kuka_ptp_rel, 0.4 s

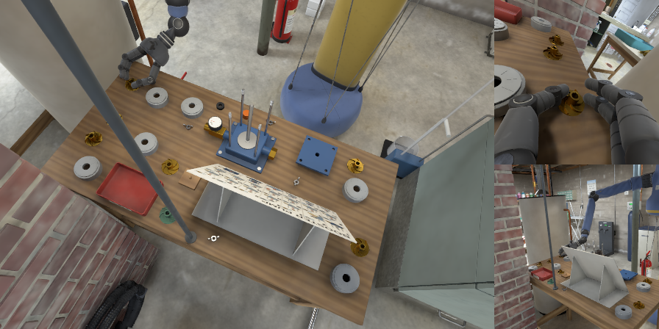R joints 79 44 -142 76 21 -44 -168, 978 -541 34, 89 -22 -41, -9 -95 31, 26, tips 0 -25 177, 15 23 178, -15 24 178. Torso joints 881. Base. Camera 1378 186 900, -37 -19 -91, -55 83 6

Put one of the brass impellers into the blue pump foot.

PTP_REL {A1 -0.38, A2 -0.26, A3 0.07, A4 -0.55, A5 0.00, A6 0.16, A7 0.23}
GRIP(26.3)
